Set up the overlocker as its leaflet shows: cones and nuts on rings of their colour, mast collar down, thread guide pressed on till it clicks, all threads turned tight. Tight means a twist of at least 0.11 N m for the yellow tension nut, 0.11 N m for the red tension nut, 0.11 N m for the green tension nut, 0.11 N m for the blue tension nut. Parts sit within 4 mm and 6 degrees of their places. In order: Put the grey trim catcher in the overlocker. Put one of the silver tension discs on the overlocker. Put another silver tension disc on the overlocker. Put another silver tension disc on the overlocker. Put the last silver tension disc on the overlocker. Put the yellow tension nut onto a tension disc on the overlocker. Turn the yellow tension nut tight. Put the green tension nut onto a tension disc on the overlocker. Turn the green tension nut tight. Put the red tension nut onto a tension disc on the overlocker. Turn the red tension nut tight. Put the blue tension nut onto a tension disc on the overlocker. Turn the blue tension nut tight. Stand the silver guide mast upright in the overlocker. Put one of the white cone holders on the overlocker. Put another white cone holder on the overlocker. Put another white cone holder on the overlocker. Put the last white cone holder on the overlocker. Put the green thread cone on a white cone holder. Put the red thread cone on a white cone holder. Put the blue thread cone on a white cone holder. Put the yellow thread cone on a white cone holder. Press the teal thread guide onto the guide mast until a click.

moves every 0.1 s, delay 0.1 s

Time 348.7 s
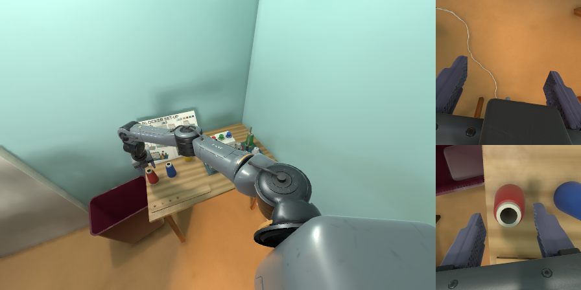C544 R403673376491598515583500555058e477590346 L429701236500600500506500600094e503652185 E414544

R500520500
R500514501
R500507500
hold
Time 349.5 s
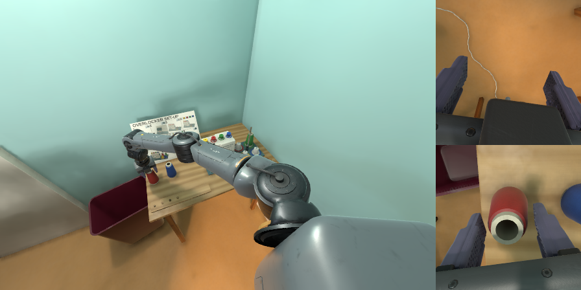C544 R403680376490598515583500555058e476593344 L428701236500600500506500600094e503652185 E414544

R500500500
R500500500500500500460
R500500500500500500490
R500500500500500500490
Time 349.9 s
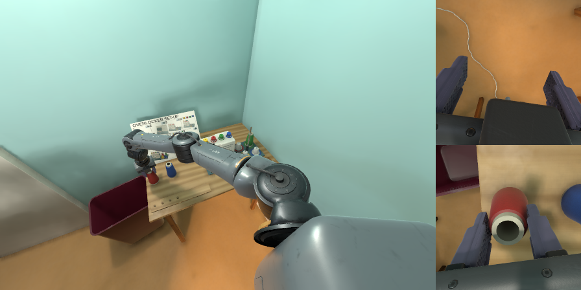C544 R403680376490598515584500555043e476593344 L429701236500600500506500600094e503652185 E414544

R500500500500500500490
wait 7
R500486500
R501471500500501501500
R503457504502504504500
R507450507504506506500
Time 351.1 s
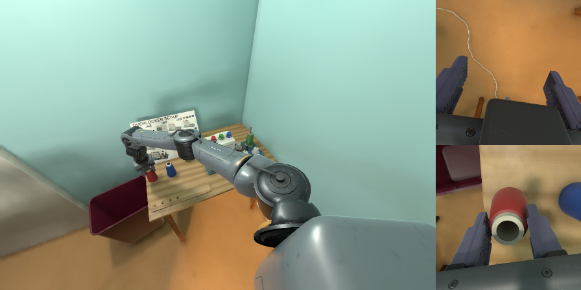C544 R403672376489598516584501554043e481589350 L428701236500600500506500600094e503652185 E414544

R515448511504508507500
R522451513504508508500e541481531
R527456516504508509500e545482529
R532461518503509508500
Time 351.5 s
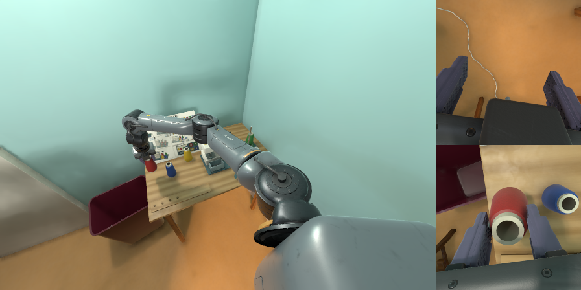C544 R410650381480595524589508544043e499581364 L428701236500600500506500600094e503652185 E414544

R536463520502509508500
R538466522503509509500
R539468523503509509500
R540469522502509508500
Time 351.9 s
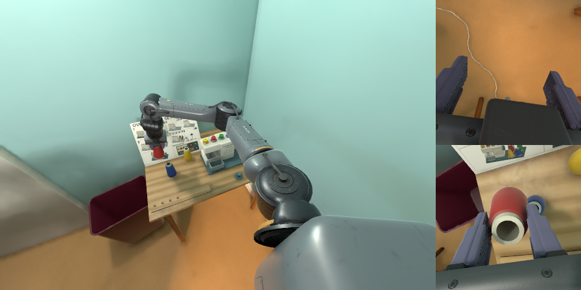C544 R426633390471590532593519532043e521575372 L429701236500600500506500600094e503652185 E414544

R540469522501510508500
R539469522500510508500
R540469522499509507500
R541470522499509506500
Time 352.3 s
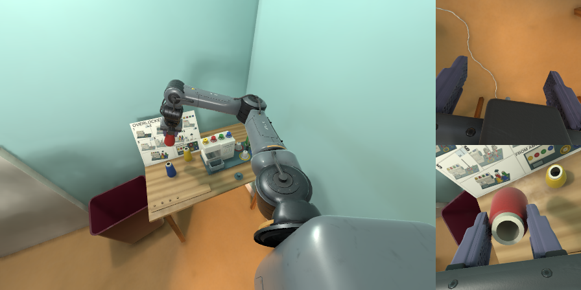C544 R444620400465586538594530518043e542570373 L429701236500600500506500600094e503652185 E414544

R542473522498510506500
R544476523497510505500e541485492
R546482525497510504500e542476488
R548488525497510503500e541470484
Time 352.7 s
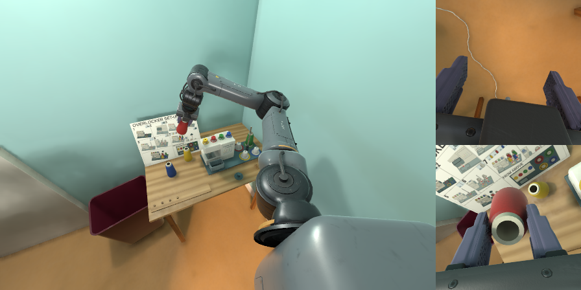C544 R463608410464584540592538503043e560563370 L429701236500600500506500600094e503652185 E414544

R549494525496510502500e537468481
R549498525495510501500e531472481
R550505525494510500500e524478483
R550510524494510499500e518483486
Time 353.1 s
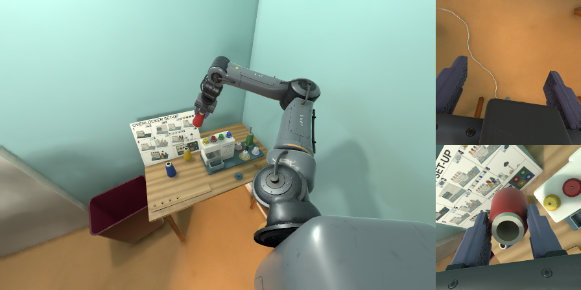C544 R485607422468586539591540486043e574551362 L429701236500600500506500600094e503652185 E414544

R550514524493510498500e513490490
R549516523493511497500
R549516523493511496500
R550516523493511495500
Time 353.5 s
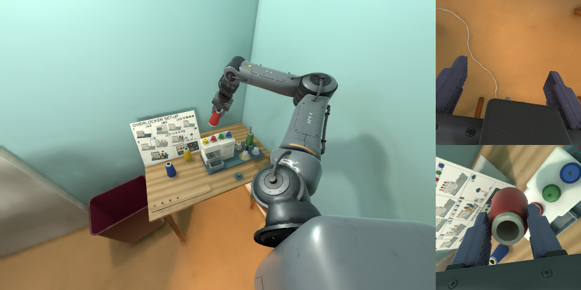C544 R507613432477591534588534467043e577548359 L429701236500600500506500600094e503652185 E414544

R549519522493511494500
R546524521493511494500
R542530519493510493500
R538537517494510492500
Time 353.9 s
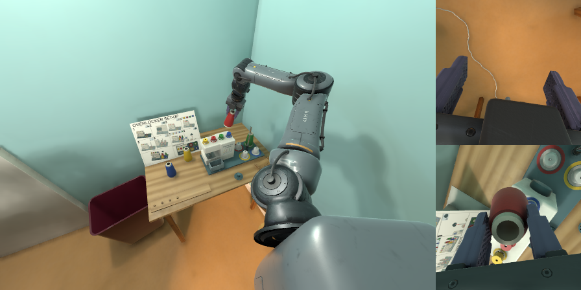C544 R528623442490596526584522450043e572549362 L429701236500600500506500600094e503652185 E414544

R530544513494510492500
R522549508494510493500
R513551504495509493500
R508549502496508493500
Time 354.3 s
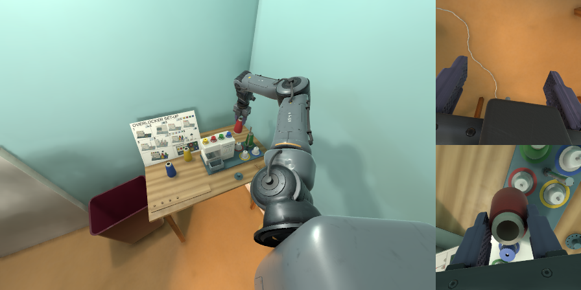C544 R541643447504598517577508436043e561558369 L429701236500600500506500600094e503652185 E414544

R503540500497506495500
R500527500499503497500
R500513500500501498500
hold
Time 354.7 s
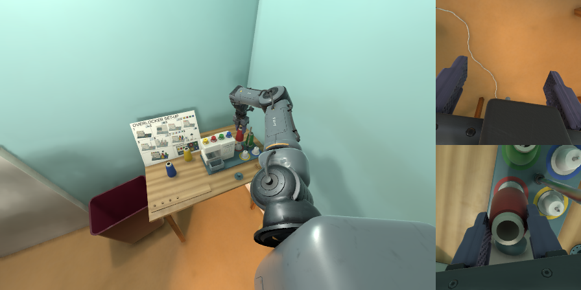C544 R542658447512598513572500431043e554564372 L429701236500600500506500600094e503652185 E414544

hold
hold
R499508500
R499517500
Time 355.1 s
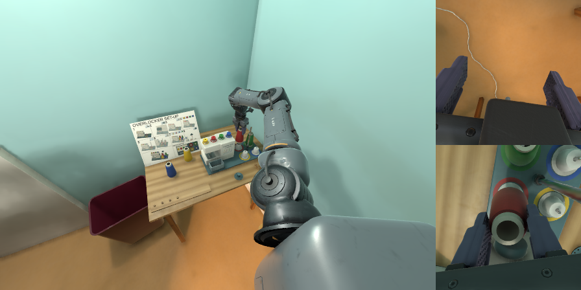C544 R542660447512598513572500431043e554565372 L429701236500600500506500600094e503652185 E414544

R499522500
R499522500
R500522500
R500521500
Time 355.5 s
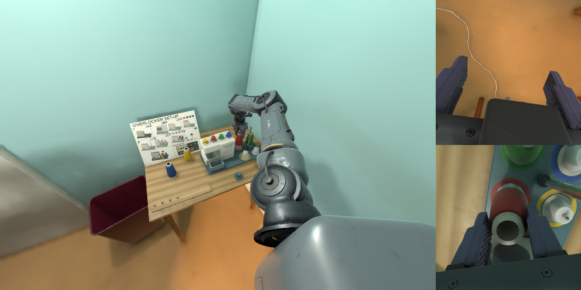C544 R542670447512598513572500431043e551569373 L429701236500600500506500600094e503652185 E414544

R500517500
R500512500500500500511
R500506500
hold
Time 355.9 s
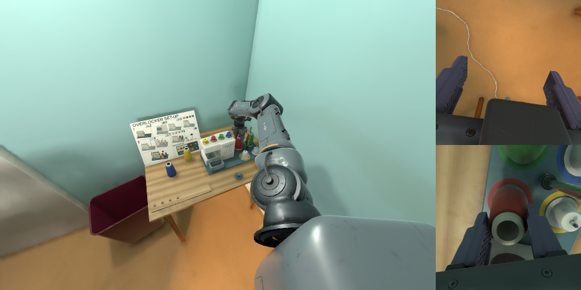C544 R542675447512598512572500430043e549571373 L428701236500600500506500600094e503652185 E414544

hold
hold
hold
hold
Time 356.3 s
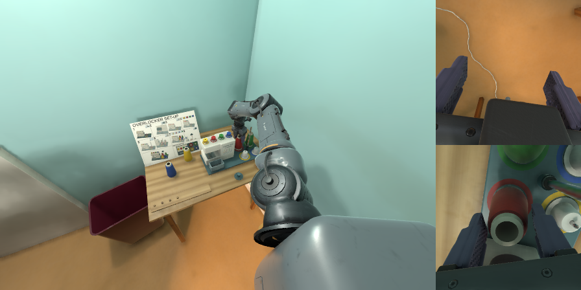C544 R542676447512598513572500431054e549572373 L428701236500600500506500600094e503652185 E414544

hold
R500487500
R500472500500500500504
R498458499e516487497
R493452497e517484495
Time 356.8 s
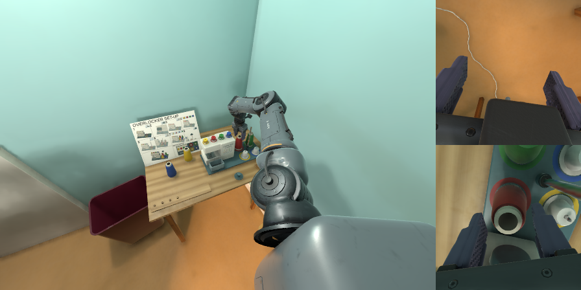C544 R541664447512598513572500431054e553567372 L429701236500600500506500600094e503651185 E414544

R482453491501498502500
R472458486503494503500
R462466482506491505500
R455475479508490506500
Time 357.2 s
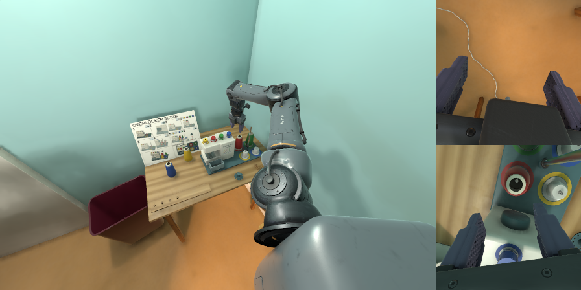C544 R530645442506598519577507437058e563558368 L429701236500600500506500600094e503652185 E414544

R451483477509488506500
R450489477509487505500
R449492476510487505500e509502497
R449493476510487504500
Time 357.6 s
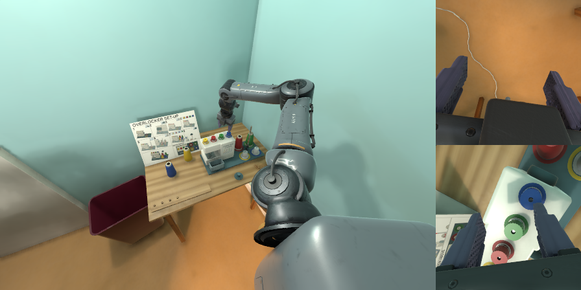C544 R508639431494594534586522455058e569556366 L428701236500600500506500600094e503652185 E414544

R450496476509487503500
R450499476509487501500
R450502476509487500500
R450505475508487498500
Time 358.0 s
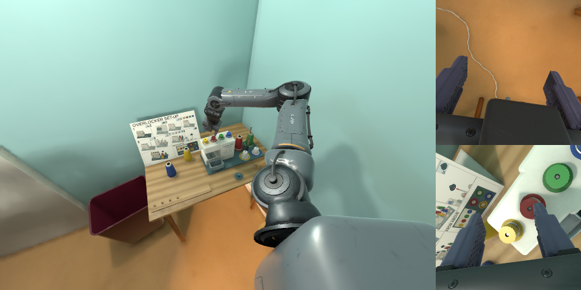C544 R486639420484588545593529476058e564558368 L428701236500600500506500600094e503652185 E414544

R452509475507488496500
R452512476506488495500
R453515476505488494500
R454517476504489493500
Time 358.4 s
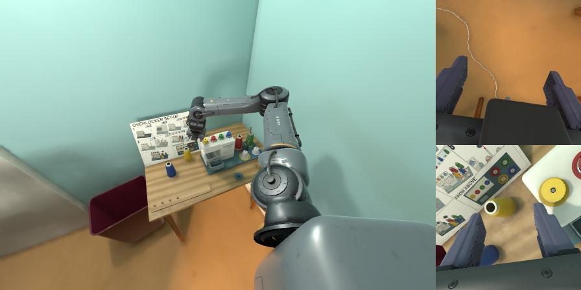C544 R465644409482585550597523497058e548566373 L429701236500600500506500600094e503652185 E414544

R455519475503490493500
R455520475502490492500
R456521476501491491500
R456522476501491491500e447526491
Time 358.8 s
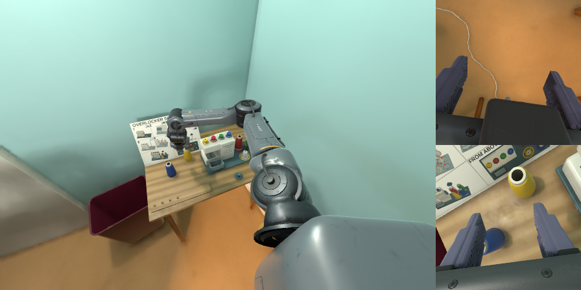C544 R445653398485586549599510512058e526580373 L429701236500600500506500600094e503652185 E414544

R458522477501491492500e450522487
R462521479501493493500
R475522485500496496500
R487519492500498499500
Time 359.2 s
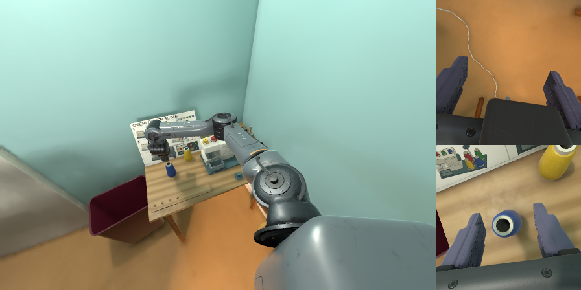C544 R429662389488587549597500523058e508589367 L428701235500600500506500600094e503652185 E414544

R497512498
R500504500
hold
hold
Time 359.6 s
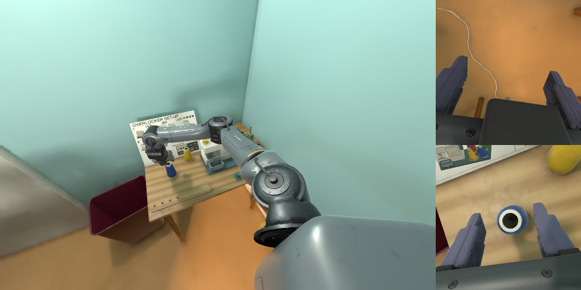C544 R428665389488586549597500523058e506590366 L428701236500600500506500600094e503652185 E414544

R500509500
R500519500
R500524500
R500524500
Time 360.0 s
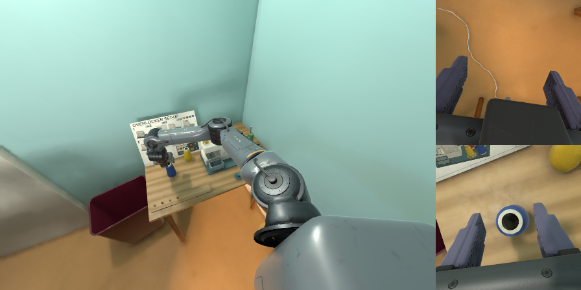C544 R428672389488587549597500523058e506593365 L429701236500600500506500600094e503652185 E414544

R500520500
R501514500
R500507500
hold
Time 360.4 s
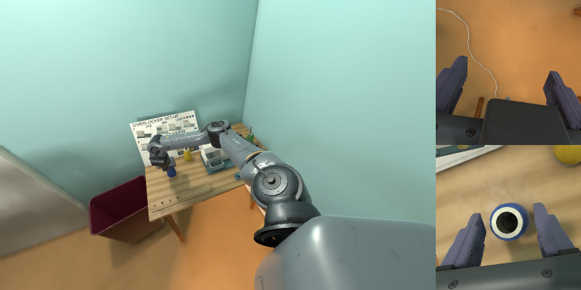C544 R428679389488586549597500523058e506595364 L429701236500600500506500600094e503652185 E414544

hold
R500500500500500500460
R501500500500500500460
R500500500500500500460
R500500500500500500460
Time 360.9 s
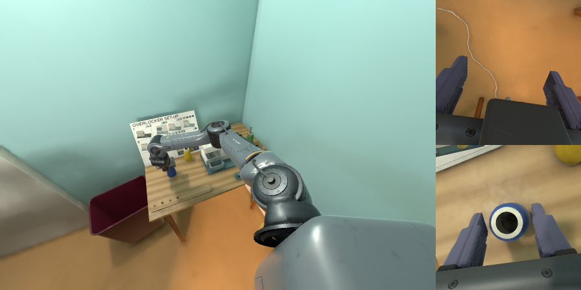C544 R428679389488586549597500523044e506595364 L429701236500600500506500600094e503652185 E414544

R500500500500500500490
R500500500500500500490
R500500500500500500490
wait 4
R501487500
R506474500
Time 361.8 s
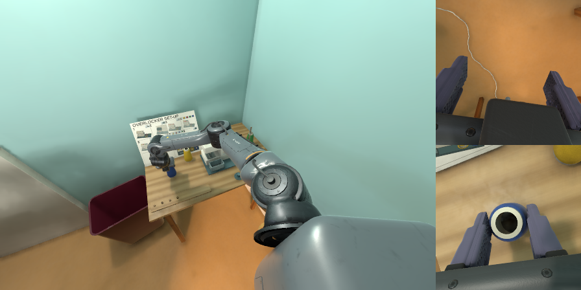C544 R428677389488586549597500524043e506594365 L429701235500600500506500600094e503652185 E414544

R522470502
R539473502
R550478501
R553481501
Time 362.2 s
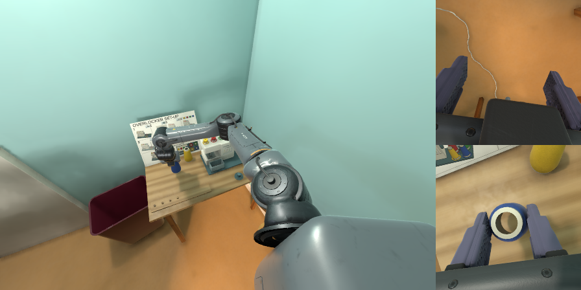C544 R443665389488586549597501524043e520586371 L429701236500600500506500600094e503652185 E414544

R553482501
R553483502
R554484502
R554484501
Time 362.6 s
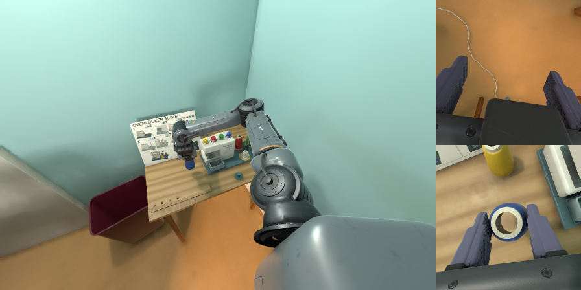C544 R466657390488586549597501523043e541571374 L429701236500600500506500600094e503652185 E414544

R554483501e547465492
R553484502e549467487
R553486505e551465481
R554487508e549468476
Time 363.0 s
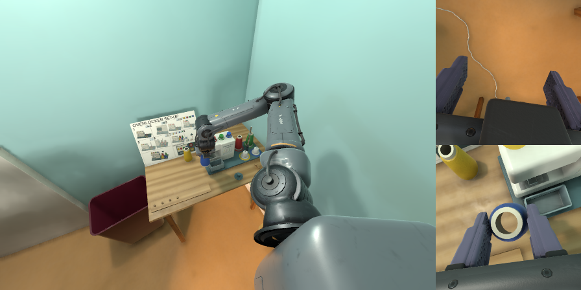C544 R490651391488586549597500523043e563556368 L428701236500600500506500600094e503652185 E414544

R553489511
R552492514
R552495518
R551497522e538487468
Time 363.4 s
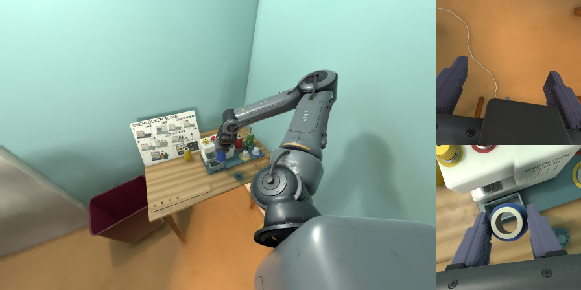C544 R513647397488587549597500523043e582544355 L429701236500600500506500600094e503652185 E414544

R549499526e530494473
R547502528e523498478
R546504530e519500482
R546504530e515501485
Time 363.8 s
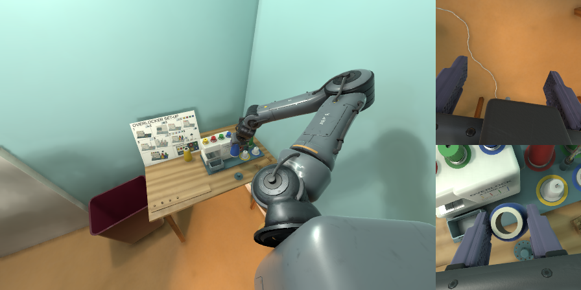C544 R534648410488587548597500523043e594543344 L428701236500600500506500600094e503652185 E414544

R546504531e511502489
R546505531e508505493
R545505531e506507497
R545505531e504508500
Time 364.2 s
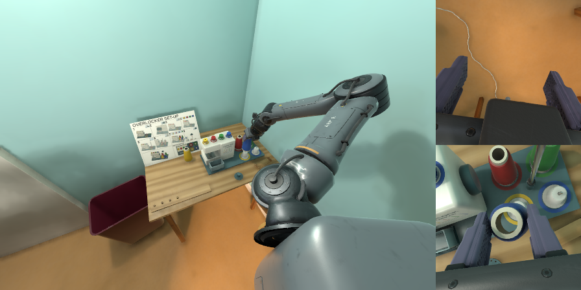C544 R554650424488587548597501523043e598545341 L429701236500600500506500600094e503652185 E414544

R543507529
R539510526e493504510
R527512518e491502511
R515513510e496508508
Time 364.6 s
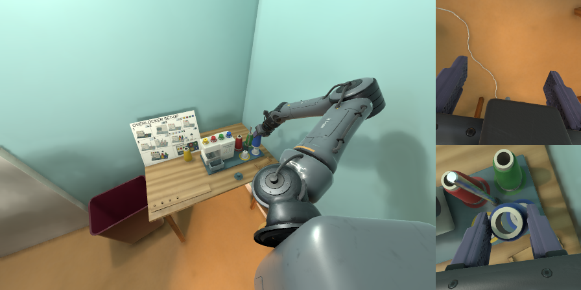C544 R571655435488587548597501524043e596547344 L429701236500600500506500600094e503652185 E414544

R506509504
hold
hold
hold
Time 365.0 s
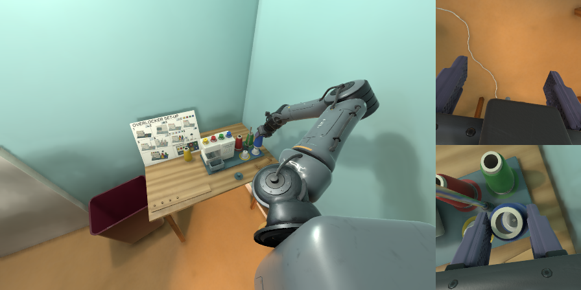C544 R572657436488586549597500523043e596549345 L428701236500600500506500600094e503652185 E414544

R500508500
R500517499
R500522499
R500522500
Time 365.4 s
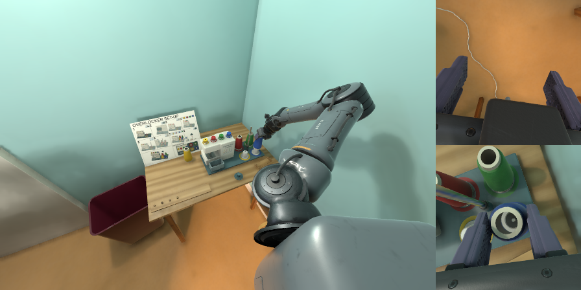C544 R572663436488587549597500523043e596553347 L428701236500600500506500600094e503652185 E414544

R500522500
R500521500
R500517500
R500512500500500499510
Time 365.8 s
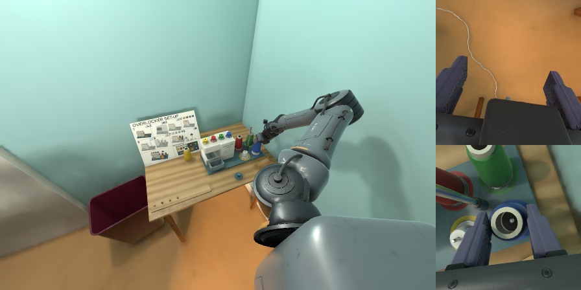C544 R572672436488587549597500523043e595559350 L428701236500600500506500600094e503652185 E414544

hold
R500501500500500500500
hold
hold
